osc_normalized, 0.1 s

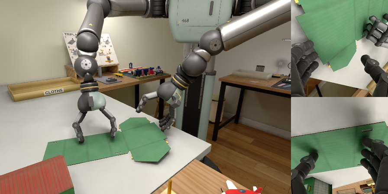R 673 -208 824, 21 27 -94, -65 76 8, 84, tips 0 -52 145, 23 50 147, 0 50 146, -23 50 146. L 545 -62 868, 16 -54 -83, 35 -75 56, 84, tips 0 52 145, 23 -56 147, 0 -50 147, -23 -50 147. Base. Camera 1074 145 1139, -87 -38 -33, -41 91 1

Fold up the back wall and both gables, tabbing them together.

[0.000, 0.000, 0.000, 0.000, 0.000, 0.000, -0.36, 0.000, 0.000, 0.000, 0.000, 0.000, 0.000, 0.000, 0.000, 0.000, 0.000, 0.000, 0.000, 0.020, -0.014, 0.092, -0.063, -0.027, 0.006, -0.34, 0.000, 0.000, 0.000, 0.000, 0.009, 0.000, 0.000, 0.000, 0.000, 0.000, 0.000, 0.000, 0.000, 0.000, 0.000]
